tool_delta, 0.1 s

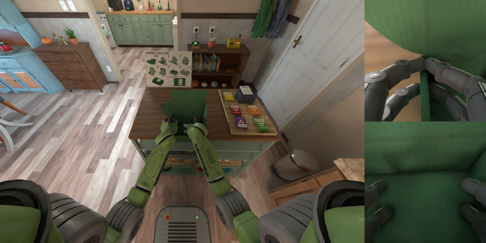R 74 652 492, 1 74 68, 100 0 -1, 88, tips 18 -52 147, 18 52 146, -18 54 146, -18 -53 146. L -73 610 510, 1 49 87, 100 7 -5, 0, tips 18 6 146, 18 -7 146, -18 -11 148, -18 11 146. Base. Head 0 50. Camera 1581, 0 77 64, 100 0 0

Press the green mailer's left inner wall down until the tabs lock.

R490502509500499500500m500502500r500503501 L500501501500500500508t500510500i500490501m500496498r500507500 B500500500 E500500
